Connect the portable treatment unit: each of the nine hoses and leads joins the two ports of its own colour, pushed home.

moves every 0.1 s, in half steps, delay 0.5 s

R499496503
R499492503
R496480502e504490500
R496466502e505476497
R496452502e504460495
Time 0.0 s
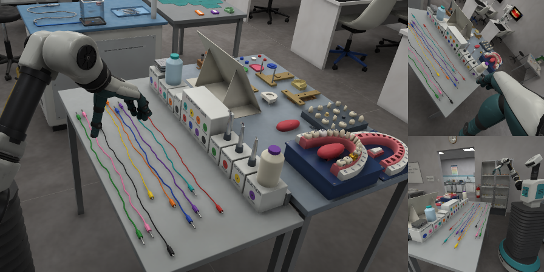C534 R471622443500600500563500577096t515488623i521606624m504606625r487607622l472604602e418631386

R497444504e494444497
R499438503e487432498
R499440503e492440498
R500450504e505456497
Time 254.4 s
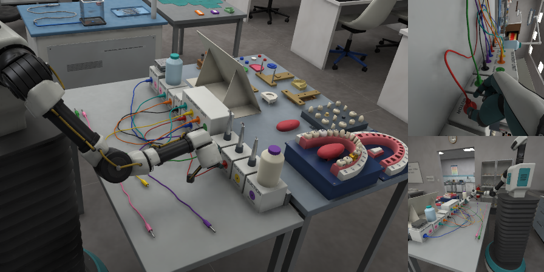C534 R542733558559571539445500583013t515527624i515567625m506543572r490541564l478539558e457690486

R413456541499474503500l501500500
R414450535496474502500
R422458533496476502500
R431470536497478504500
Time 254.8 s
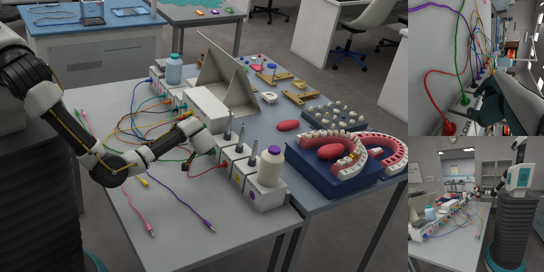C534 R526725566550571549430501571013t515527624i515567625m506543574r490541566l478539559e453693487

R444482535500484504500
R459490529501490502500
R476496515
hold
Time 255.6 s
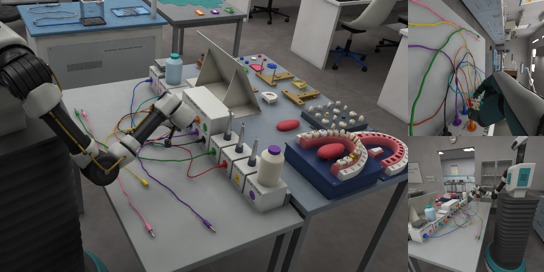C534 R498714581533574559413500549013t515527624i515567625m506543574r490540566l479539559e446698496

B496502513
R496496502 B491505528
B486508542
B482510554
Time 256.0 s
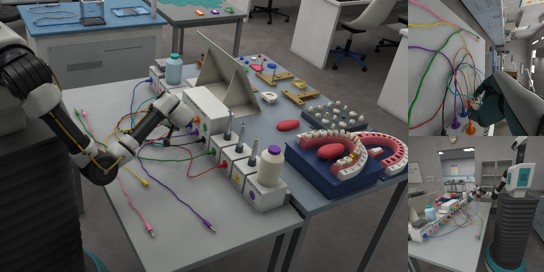C534 R498714581533574559413500549013t515527624i515567625m506543574r490540566l479539559e446698496

B480511563
B478512569
B477512573
B477512573
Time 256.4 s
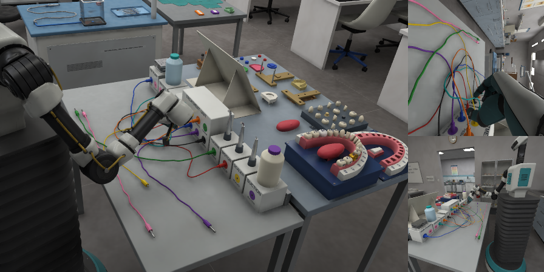C534 R493714587529574561410499544013t515527624i515567625m506543574r490540566l479539559e444698501

B477512571
B479511563
B482509554
B486508544
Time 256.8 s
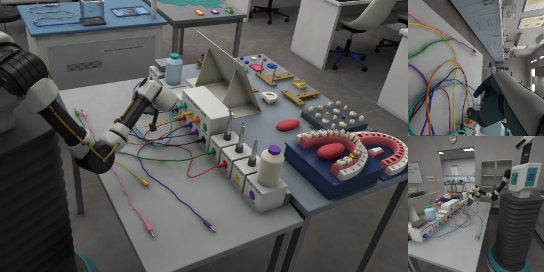C534 R468714607517574566403500525013t515527624i515567625m506543574r490540566l479539559e437698513

B491506531
B496503516
hold
hold
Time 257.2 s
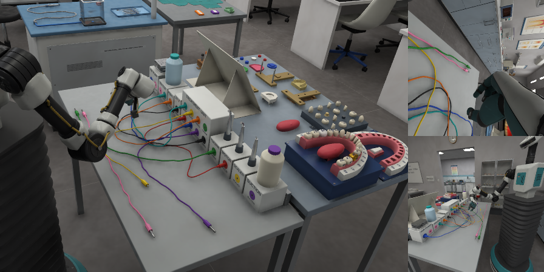C534 R443714620505574567400500508013t515527624i515567625m506543574r490540566l479539559e431698521

hold
hold
hold
R475494509
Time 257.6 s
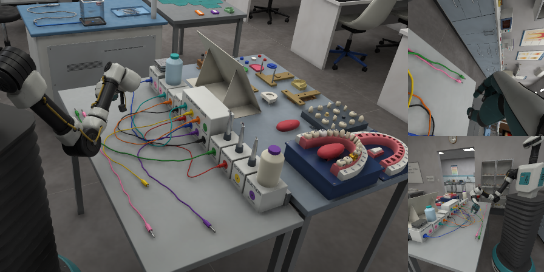C534 R428714625498574568400500498013t515527624i515567625m506543574r490540566l479539559e426698526

R455494522500498500500
R437484534500492500500
R425474543502486499500
R417474548502476499500
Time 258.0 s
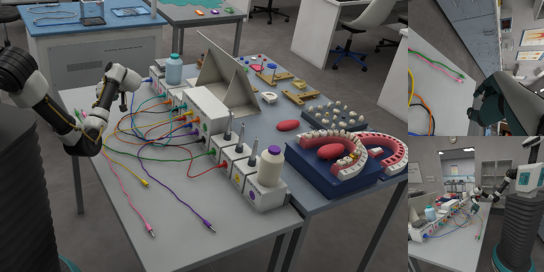C534 R429714626498574568400500498013t515527624i515567625m506543574r490540566l479539559e426698526

R414488547503468501500
R419514544503464501500
R426540540504464500500
R437562534503468501500
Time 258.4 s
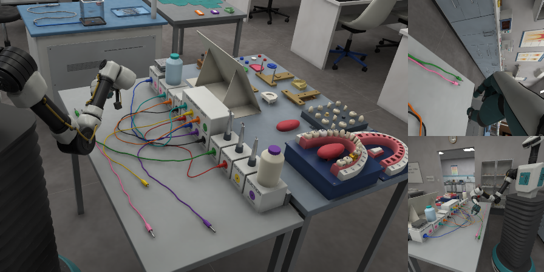C534 R421713629496574568400499495013t515527624i515567625m506543574r490540566l479539559e419699532

R446576530503474501500
R456578524502482499500
R466570516502490499500
R478556510
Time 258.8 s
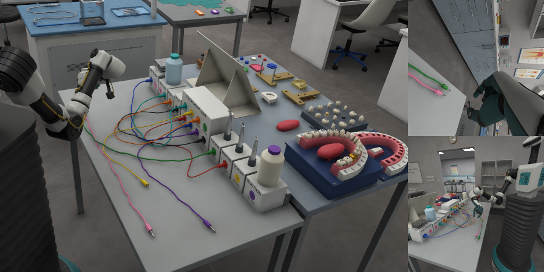C534 R403712639482572567403500475013t515527624i515567625m506543574r490540566l479539559e406696546

R489542504
R494522501
hold
hold
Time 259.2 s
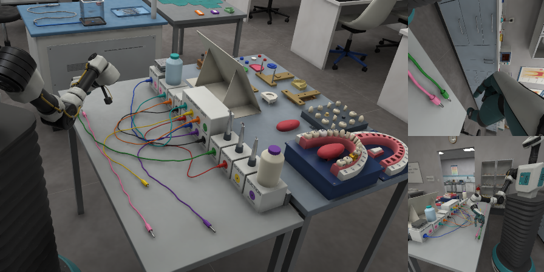C534 R391727646469571563410500456013t515527624i515567625m506543574r490540566l479539559e400691555

hold
R495510496t500502500i500498500
R494524494500498500500t501509498i502491498m500501499r500500498l500500499
R494534494t500503500i500497500m500501500r501500500l500501500
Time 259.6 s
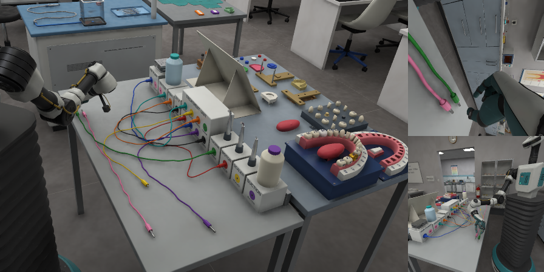C534 R388737648468571563411500455013t515527624i515567625m506543574r490540566l479539559e399689557

R495536496t501510497i501490497m500500499r500500498l500500499
R495536496t499500500i499500500m500500501r500500501l500500501
R496528497t500509498i501491498m500500498r500500499l500500499
R497520499t500498501i500502501m500500501r500500501l500500501
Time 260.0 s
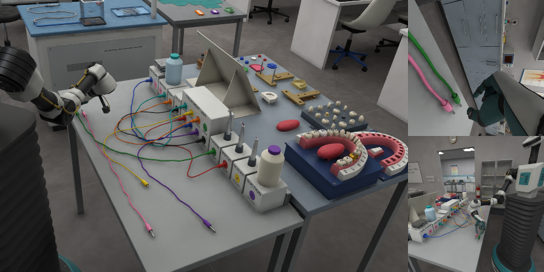C534 R388739647468571563411500455012t515528624i515566625m506543574r490540566l479539559e399689557

R496514497t501500500i500499500m500500499r500500499l501500499
Rt502492503i499508502m500500502r500500501l501500501
R496506497t503502500i500498499m500500501l501500500
Rm500500499r500500499l500500499
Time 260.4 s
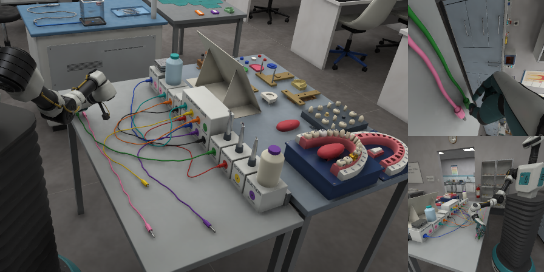C534 R387746647467571563411500454001t515535622i516559624m506543573r490540565l478539559e399688558

Rt503507499i501494499m500500497r500501498l500500498
Rt501506499i501494499r500500497l500500498
Rt501507498i501493498m500500497r500500497l500500498
Rt501510497i501491497m500500497r500500497l500501498
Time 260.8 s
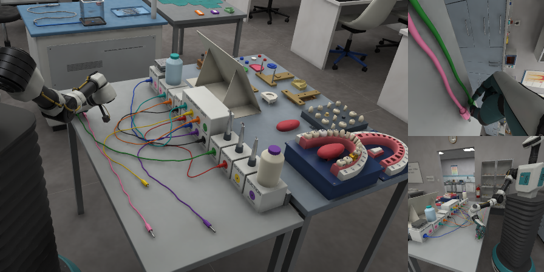C534 R388748647468570563411500454005t512532624i516560625m506544574r490540565l479539559e400687559

Rt502511497i502490497m500500497l500501498
R502498499t502511497i502489497r500501498l500501498
R517488498499506498500t502512496i502488496m500500498
R537476493499512498500t501513496i502485495
R562468484500518500500t502515495i503484494m500500498r499501498l500500499
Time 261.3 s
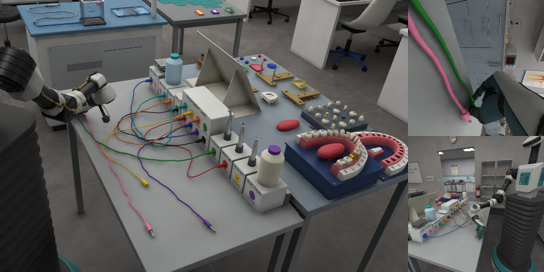C534 R387749647467570563411500454003t514534624i516559625m507544571r490540563l479539557e400687559

R581468474500524500500t502511497i502488496m500500497l500501498
R592470464500530500500t502510497i502489496r500501498
R590470460501532502500t502512496i501487495m500501498r500501498l500501498
R587468455501532502500t502515495i502485494m500501498r500501498
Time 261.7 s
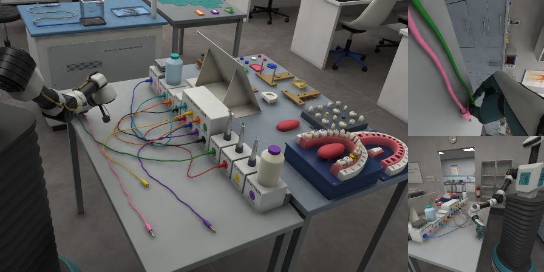C534 R390748646469571563410500456002t514535624i516559625m507544567r490541560l478541554e401689557

R585464451500534500500t503518494i503483493
R584464450500536500500t503515495i503485494
R581466452500538500500t503517494i503483493
R583466452500538500500t503519493i503480492
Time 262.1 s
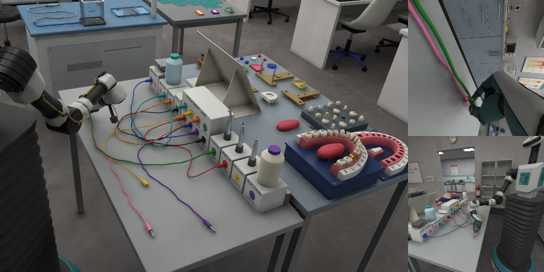C534 R405743642480571567404500471002t514534624i516558625m507544565r490542558l478541553e407695548

R586466453503536501500t503517494i502483493
R588466457502534499500t502515495i500485494l500500499
R588466457502532499500t504512496i498488495
R586462458502530499500t504508498i500491497r500501499
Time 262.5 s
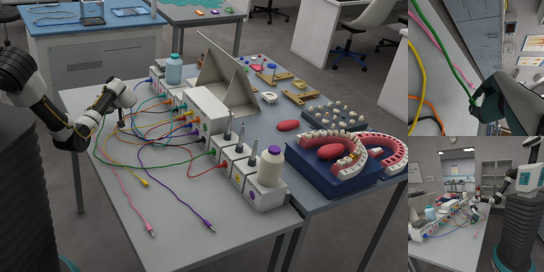C534 R425736633496571570400499495002t514535624i517558625m507545563r490543556l478542551e417700531

R585458456502528499500t505508498
R582454458502528499500
R582452458499528498500t502509498
R583452460500530500500
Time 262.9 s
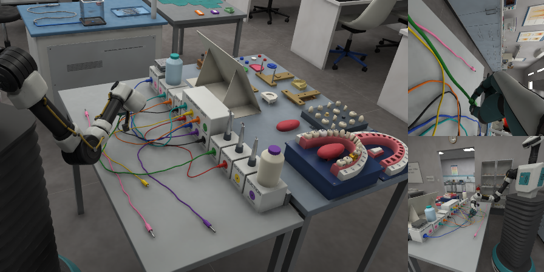C534 R444730623514571569402499521001t512535623i517558625m507545563r490543556l478542551e430699515

R584452461500530500500t500510497
R586458462500532500500
R591466466500534500500
R595484469501536502500
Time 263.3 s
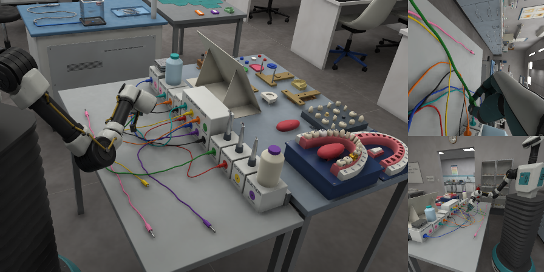C534 R465720613530570564410499544003t516534624i516558625m507545563r490544555l478542550e447687498

R594500472500534500500
R593518470501534497500t500510497i502489496
R586532469499532498500
R571542471499528498500t500513496i502486495
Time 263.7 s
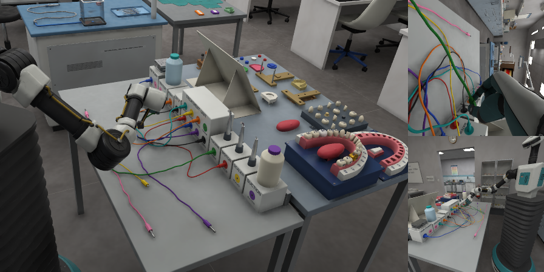C534 R481713606542571557420499560003t516534624i516559625m507545563r490544555l478542550e456675490

R556544477499522498500t501515495i503484494
R537538484497516499500t501517494i503482493
R521526493497510499500t501515495i503484494
R508514498t501513496i502487495
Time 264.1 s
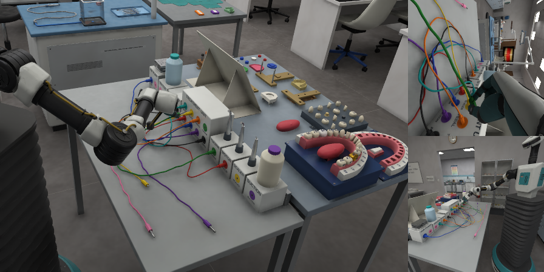C534 R502712599554571545437498578003t515534624i516559625m507545563r490544555l478542550e460668487

Rt501509497i502491496
hold
Rt500509497
Ri501490497
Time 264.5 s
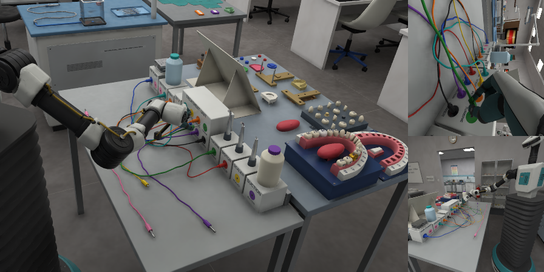C534 R515721594561571535451499587002t515534624i516558625m507545563r490544555l478542550e457674489

hold
hold
R496496502
hold
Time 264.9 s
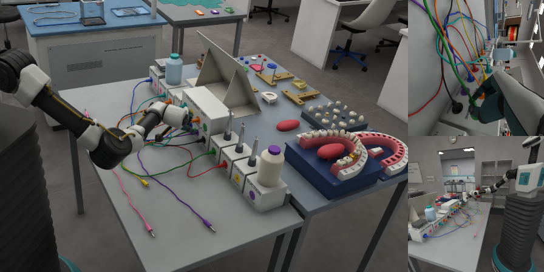C534 R516724593562571534452500588003t514534624i516558624m507545563r490544555l478542550e456676491

hold
hold
R504496503499502503500
R507496505496504505500
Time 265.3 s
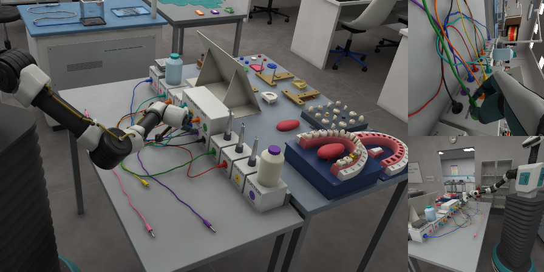C534 R516724593562571534452500588003t513534624i516558625m507545563r490544555l478542550e456676491

R510494506495504507500
R508496507495502507500
R506496506
R503496505
R504496503
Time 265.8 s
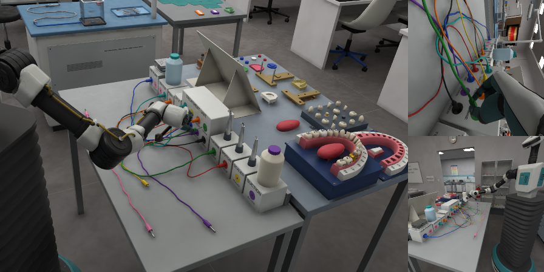C534 R517724594561572533453500588003t513534624i516558625m507545563r490544555l478542550e456676493

hold
R501496502
R504496503t502509498
R505496504
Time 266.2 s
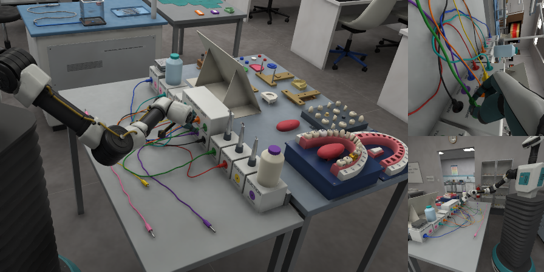C534 R519724595559575530454500589003t513534624i516558625m507545563r490544555l478542550e456677496

R504496503
hold
hold
hold
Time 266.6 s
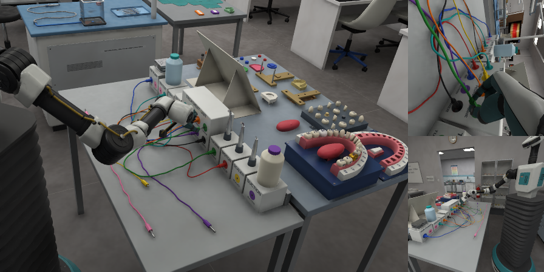C534 R520724595559575530454500589003t513534624i516558625m507545563r490544555l478542550e456677498

R504496503t502514495i503486494l501500501
R509496504500498500500t502516495i503484494
R512496505500494500500t502517494i503483493
R513494507500492500500t502521492i503480491
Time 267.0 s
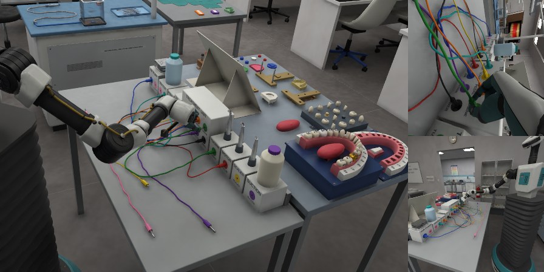C534 R521724596559575530454500589003t514534624i516558625m507545563r490544555l478542550e456677499

R517496507500494500500t501525490i503477489
R518496508502494499500t501528488i503473487
R510498506501498497500t501530486i503470484
R500496504499504498500t502533484i505467481
R496496502499506498500t502535482i506465479
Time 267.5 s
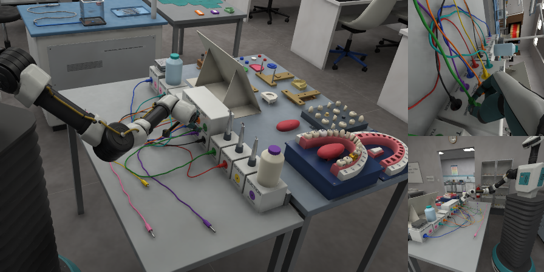C534 R522724596557576531452500588002t516534624i517558625m507545563r490544556l478542551e457676501

R495496503502506499500t502527488i505473486
R495496503502504499500t502510497i502490497
Rt502499500i501501500
Rt501497500i500503500
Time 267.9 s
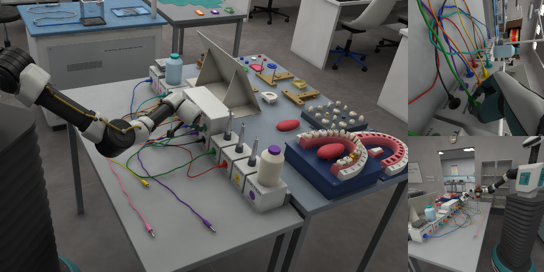C534 R524724597557576533450500587001t516535624i517558625m507545563r490544556l478542551e457676503

Rt500496500i500504500
hold
Ri500501500
Rt500498500i499502500m500499505r500498504l501498502
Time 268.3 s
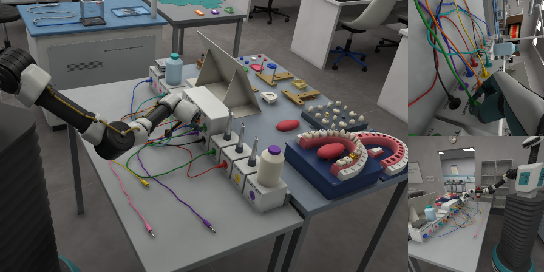C534 R523724597558575531453500588002t515535624i517558625m507545563r490544556l478542551e457677502

Rm500499506r500497506l500499503
Rt500498500i499502500m500500506r500498507l500498506
Ri499502500m500500502
Rm499500502r500499504l500500502
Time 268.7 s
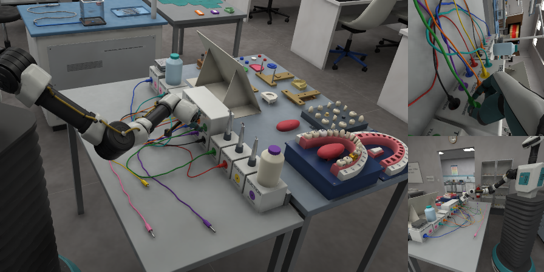C534 R523724598558575531453500588008t515530624i517562625m507545563r490544556l478542551e457677502

Rm499500502r500500502l500500502
Rr500500502
R493498495502500495500m500500502
R484502491508500485500m500500502l501500501
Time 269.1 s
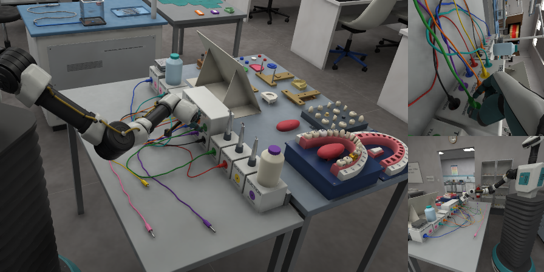C534 R523724598558575531453500588011t515529624i516565625m507544569r490541563l478539557e457677502

R476504486511500478500m500500502
R474502485513500477500m500500502
R479500491510500481500m500500502
R486498496
hold
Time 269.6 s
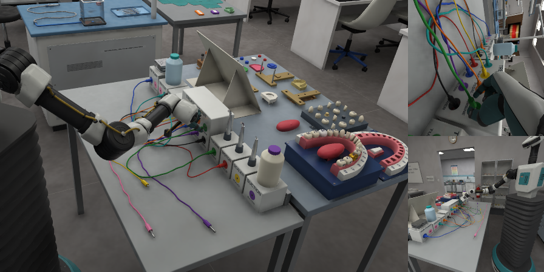C534 R523724597559575531453500588012t515528624i515566625m506544571r490541565l478539558e456677501

R498496501
Rt500504500i500497500
hold
Ri500496500
